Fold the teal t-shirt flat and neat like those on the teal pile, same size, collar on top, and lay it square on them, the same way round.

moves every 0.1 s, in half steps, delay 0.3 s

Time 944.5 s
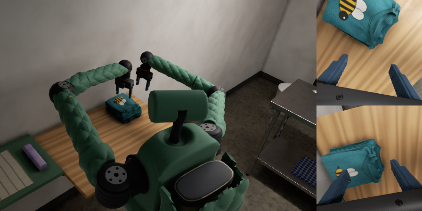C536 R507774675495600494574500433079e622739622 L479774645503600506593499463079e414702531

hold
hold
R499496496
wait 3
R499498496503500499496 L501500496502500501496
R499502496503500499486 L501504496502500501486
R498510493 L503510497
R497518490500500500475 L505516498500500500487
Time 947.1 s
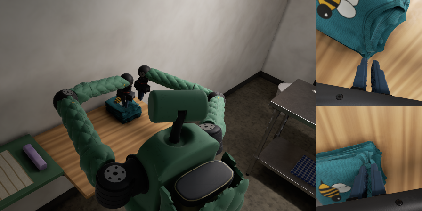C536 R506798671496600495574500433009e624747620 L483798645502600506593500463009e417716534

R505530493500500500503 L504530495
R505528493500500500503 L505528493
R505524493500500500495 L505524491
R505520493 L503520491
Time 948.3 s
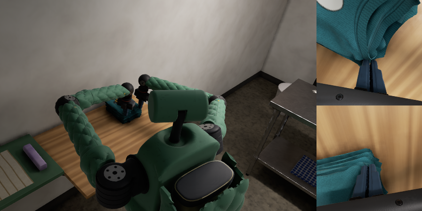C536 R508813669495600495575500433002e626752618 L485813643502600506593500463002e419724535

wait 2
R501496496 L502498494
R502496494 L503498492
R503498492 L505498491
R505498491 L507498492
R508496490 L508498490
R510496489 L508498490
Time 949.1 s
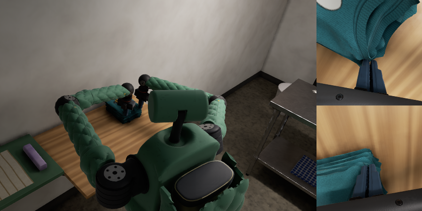C536 R508813669495600495574500433002e626752618 L485813643502600506593500463002e419724535

R508496490 L508496490
R508496490 L508496490
R505496491 L505496491
L503496492
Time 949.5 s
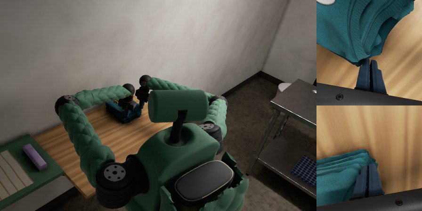C536 R510813667495600495574500433002e628752617 L487813641502600506593500463002e418724535

R502492494 L502492494
R502486494 L501486496
R501474496 L501474496
R499462497 L499460496e512488508
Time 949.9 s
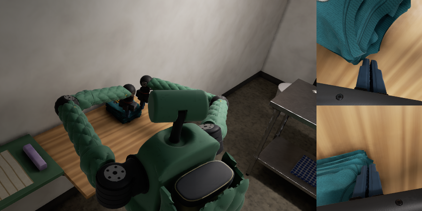C536 R511813666495600495574500433002e629752617 L488813640502600506593500463002e418724534

R497444501e486482510 L494444498
R495428509e481478512 L487430500
R490418518 L480422503
R483418526 L471418511
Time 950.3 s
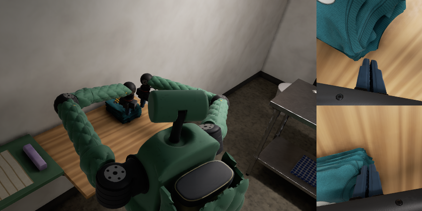C536 R511808666496600495575500433002e630751617 L488807640502600506593500463002e418721534

R476420532 L464420519
R472430532 L459430520
R474442531 L462444518
R478454526 L469454517
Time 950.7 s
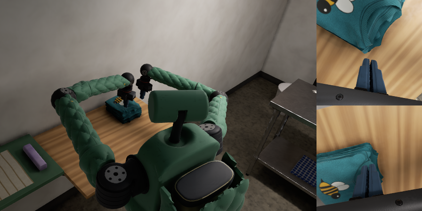C536 R509793670495600495574500433002e627745619 L484793642502600506593500463002e415712533

R485468518 L479468512
R490480509 L488480504
R495488502 L494490500
hold
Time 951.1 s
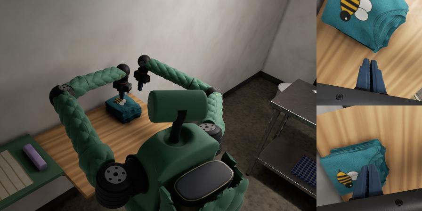C536 R503781678496600495574500433002e619742622 L476781647503600506593500463002e414707532

hold
hold
R496500499 L501500498503502499500
R492502499499500502505 L502504501
R485506499 L501510503503500499500
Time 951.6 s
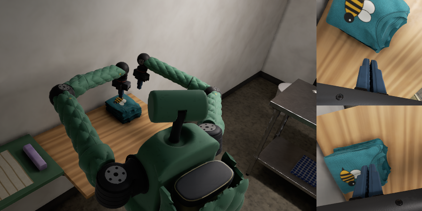C536 R502779679496600495574500433002e617741623 L475780647502600506593500463002e414706532

R478508501499500502507 L502514505
R471512503499500502500 L504520508503500499500
R470516502499500504503 L504524508503500497500
R468520501497500503500 L504526508
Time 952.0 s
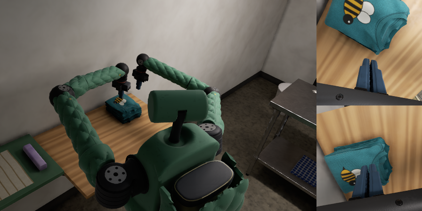C536 R500781679495600494575500433009e615742623 L475782648503600508593500462002e414707532

R470520502 L504526506503500497500
R470522502497500501500e454512505 L506526506
R472524501499500502504 L502528505503500499500
R474522502499500504500 L505526504503500499500
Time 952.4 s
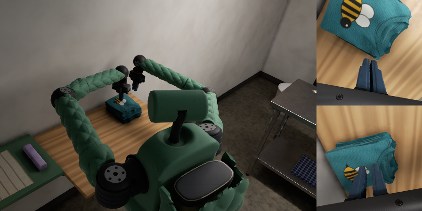C536 R494785680493599492574500433012e610744624 L476787651505599509593499462002e415711533

R475524500 L506528502503500499500
R476526502499500502500 L506526502503500497500
R478528501499500502500 L504528501
R478528501497500501500 L504528501503500499500
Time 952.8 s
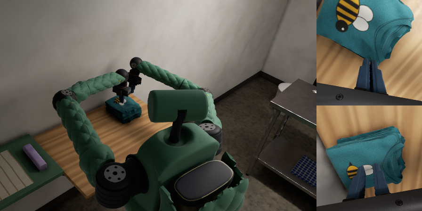C536 R489790681492599491575500433016e604746624 L477793652506599510593498462002e417715534

R478528501497500501503 L506528500503500499500
R480530502499500502500 L506528500
R485530501 L505528498503500499500
R488532498499500502500 L506526496
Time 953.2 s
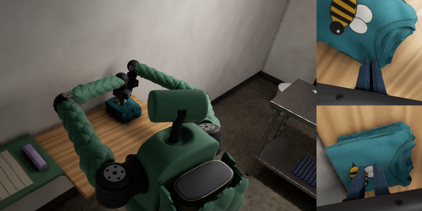C536 R484797682490599489575500433016e600749624 L478800653507599512593498462002e417720534

R495530496 L505524493
R499528496 L506520489
R499522497 L507516487
R499516497 L504510489
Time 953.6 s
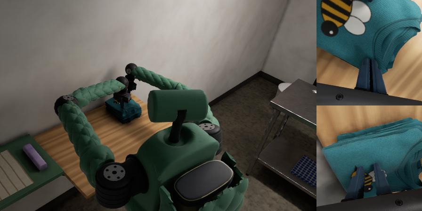C536 R481804683489599489575500433019e596752623 L479806654508599513593497462002e418724534

R499510496 L503506491
R501504496
hold
hold
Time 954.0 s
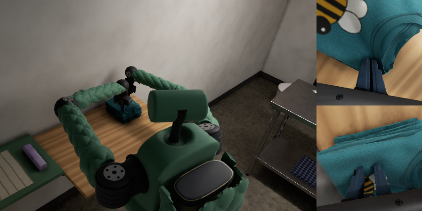C536 R481810683489599488575500433019e596755623 L480810652508599513593497462002e418726534

R499496497
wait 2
L502498494
R499498496 L503498491500498500500
R499500496 L505500487
R499502497501500498500 L507500486
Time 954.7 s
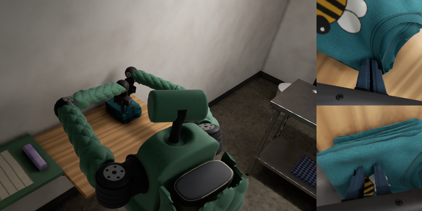C536 R481810682489599488575500433019e596755623 L480811652508599513593497462002e418726534

Re476500502 L510500484e515510505
R499500497 L510500482e514508509
L511498481
L511500481
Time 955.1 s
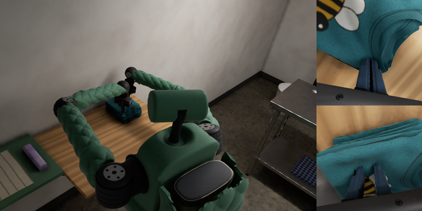C536 R481811682490599488575500433019e596756623 L481811650508599513593497463002e417726534

L510500482
L512500483
L512498483
L511500481
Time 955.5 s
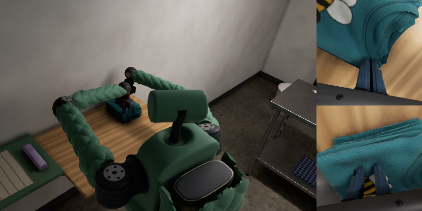C536 R481811682490599489575500433019e595755623 L483812647508599513593498463002e416725533

L511498481
L510496482
L509492486
R501498496 L506492489
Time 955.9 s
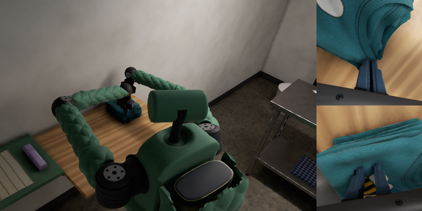C536 R480811682490599489575500433019e595755623 L486812644508599513593498463002e415724533

R501494496 L505492493
R499490497 L502490494499500497506
R499480497 L501480496
R499470496 L498472495500500500509
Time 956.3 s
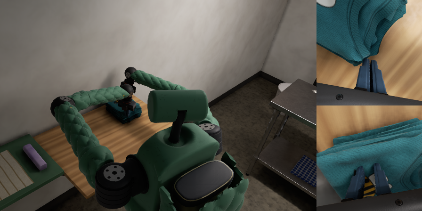C536 R481811682490599489575500433019e595755623 L488812641508599513593497463002e414724532

R501460498 L500464494
R503456499500500500507 L498460493500500500509
R504454499 L497456497500500500500
R509454499500500500516 L492456499499500502511
